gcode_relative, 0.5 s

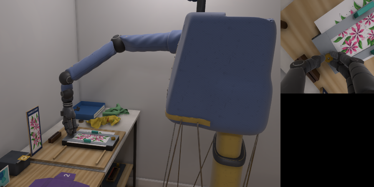R 844 -99 78, 0 0 -100, -87 49 0, 13, tips 0 -17 176, 15 18 177, -15 18 177. Base. Camera -33 1207 778, 28 -92 -27, -95 -30 2

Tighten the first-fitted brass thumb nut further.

G91 G1 X-1.5 Y-2.4 Z-0.4 A0.0 B0.2 C-44.6 S0.0
M100 (middle) 0.0 -1.1 -0.9
